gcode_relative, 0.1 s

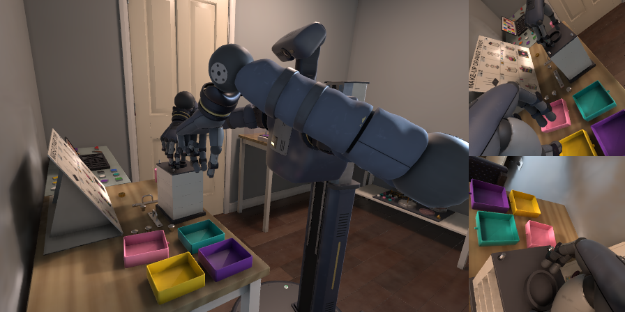R 446 -87 186, 1 1 -100, 43 90 1, 60, tips 15 9 124, 24 84 125, 7 84 125, -10 41 62, -22 40 56. L 420 249 269, 0 0 -100, -34 94 0, 26, tips 15 -26 124, 24 -67 125, 6 -67 125, -10 -40 66, -21 -39 60. Base. Camera 517 762 437, -29 -92 -26, -96 29 3

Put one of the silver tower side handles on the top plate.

T1 G91 G1 X-1.5 Y-1.7 Z12.0 A0.0 B0.0 C0.0 S60.9
T1 M100 (ring) 0.0 -0.7 1.7
